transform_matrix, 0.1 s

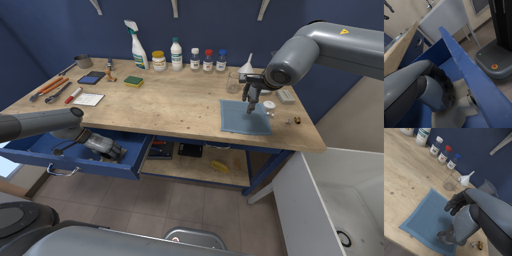R 559 -139 293, 0 -1 -100, 100 1 0, 50, tips 17 13 124, 26 79 125, 6 80 125, -16 80 121. L 404 437 28, 1 -4 -100, -7 100 -4, 14, tips 17 -32 123, 25 -63 124, 6 -62 125, -14 -63 121. Camera 127 11 626, 65 9 -76, 14 -99 0
right matrix: -0.008 1.000 -0.002 0.559 1.000 0.008 -0.006 -0.139 -0.006 -0.002 -1.000 0.293; gripper: 0.050; thumb: 0.017 0.013 0.124; index: 0.026 0.079 0.125; middle: 0.006 0.080 0.125; ring: -0.016 0.080 0.121
left matrix: -0.998 -0.066 0.006 0.404 -0.067 0.997 -0.037 0.437 -0.003 -0.037 -0.999 0.028; gripper: 0.014; thumb: 0.017 -0.032 0.123; index: 0.025 -0.063 0.124; middle: 0.006 -0.062 0.125; ring: -0.014 -0.063 0.121

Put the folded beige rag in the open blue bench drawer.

right thumb: 0.016 0.014 0.124; index: 0.027 0.079 0.125; middle: 0.006 0.080 0.124
left matrix: -0.998 -0.066 0.006 0.404 -0.066 0.997 -0.037 0.436 -0.003 -0.037 -0.999 0.026
